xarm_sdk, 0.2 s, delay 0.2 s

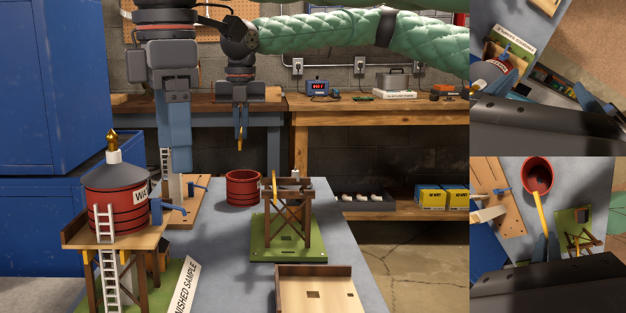R 642 -607 211, 0 0 -100, -94 33 0, 5. L 858 -160 298, 0 0 -100, 0 100 0, 110. Base. Camera 922 327 416, -26 -93 -26, -96 28 -2
right.set_servo_cartesian([641.6, -607.2, 210.7, -179.7, -0.2, -109.3])
right.set_gripper_position(37)
left.set_servo_cartesian([858.0, -160.1, 298.0, 179.9, -0.2, -180.0])
left.set_gripper_position(850)
base.move(0.0, 0.0, 0.0)

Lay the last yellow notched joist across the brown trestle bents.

right.set_servo_cartesian([603.5, -515.4, 186.7, -180.0, 0.0, -109.3])
right.set_gripper_position(0)
left.set_servo_cartesian([857.9, -160.2, 298.0, 179.9, -0.2, -179.9])
